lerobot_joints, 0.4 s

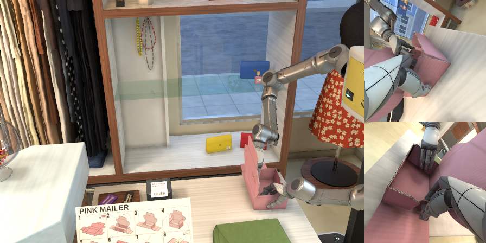R joints 44 49 -94 101 13 -21 35, 519 -116 35, 15 -1 -99, 37 93 4, 0, tips 18 41 121, 20 54 122, 7 49 66, -11 47 60. L joints 35 47 -87 97 -1 -10 7, 522 97 31, 52 -10 -85, 10 99 -6, 24, tips 17 -41 133, 25 -82 135, 6 -80 135, -11 -78 131. Torso joints 920. Base. Camera 1058 1336 1118, -11 -89 -45, -99 13 -3
{"right_j1.pos": 43.7, "right_j2.pos": 48.7, "right_j3.pos": -93.9, "right_j4.pos": 100.9, "right_j5.pos": 12.9, "right_j6.pos": -20.5, "right_j7.pos": 35.0, "right_grip.pos": 0, "right_thumb_x.pos": 18.1, "right_thumb_y.pos": 40.6, "right_thumb_z.pos": 121.4, "right_index_x.pos": 20.3, "right_index_y.pos": 54.1, "right_index_z.pos": 122.0, "right_middle_x.pos": 7.1, "right_middle_y.pos": 49.3, "right_middle_z.pos": 66.1, "right_ring_x.pos": -10.8, "right_ring_y.pos": 47.1, "right_ring_z.pos": 60.1, "left_j1.pos": 34.8, "left_j2.pos": 46.9, "left_j3.pos": -86.8, "left_j4.pos": 96.8, "left_j5.pos": -1.3, "left_j6.pos": -9.9, "left_j7.pos": 6.9, "left_grip.pos": 23, "left_thumb_x.pos": 17.1, "left_thumb_y.pos": -41.2, "left_thumb_z.pos": 133.0, "left_index_x.pos": 24.8, "left_index_y.pos": -82.3, "left_index_z.pos": 135.2, "left_middle_x.pos": 6.2, "left_middle_y.pos": -79.8, "left_middle_z.pos": 134.7, "left_ring_x.pos": -11.5, "left_ring_y.pos": -77.9, "left_ring_z.pos": 131.4, "t1.pos": 920.4, "forward.pos": 0.0, "left.pos": 0.0, "turn_left.pos": 0.0}

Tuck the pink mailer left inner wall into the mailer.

{"right_j1.pos": 43.0, "right_j2.pos": 48.2, "right_j3.pos": -94.0, "right_j4.pos": 99.6, "right_j5.pos": 12.9, "right_j6.pos": -19.6, "right_j7.pos": 34.7, "right_grip.pos": 0, "right_thumb_x.pos": 21.1, "right_thumb_y.pos": 68.6, "right_thumb_z.pos": 107.2, "right_index_x.pos": 25.3, "right_index_y.pos": 30.6, "right_index_z.pos": 104.0, "right_middle_x.pos": 7.1, "right_middle_y.pos": 48.7, "right_middle_z.pos": 67.8, "right_ring_x.pos": -10.8, "right_ring_y.pos": 46.5, "right_ring_z.pos": 60.5, "left_j1.pos": 34.9, "left_j2.pos": 46.9, "left_j3.pos": -86.9, "left_j4.pos": 96.9, "left_j5.pos": -1.2, "left_j6.pos": -10.0, "left_j7.pos": 7.0, "left_grip.pos": 6, "left_thumb_x.pos": 18.9, "left_thumb_y.pos": -61.5, "left_thumb_z.pos": 124.8, "left_index_x.pos": 23.9, "left_index_y.pos": -70.0, "left_index_z.pos": 133.2, "left_middle_x.pos": 6.7, "left_middle_y.pos": -74.0, "left_middle_z.pos": 133.1, "left_ring_x.pos": -11.5, "left_ring_y.pos": -74.5, "left_ring_z.pos": 130.2, "t1.pos": 919.7, "forward.pos": 0.0, "left.pos": 0.0, "turn_left.pos": 0.0}
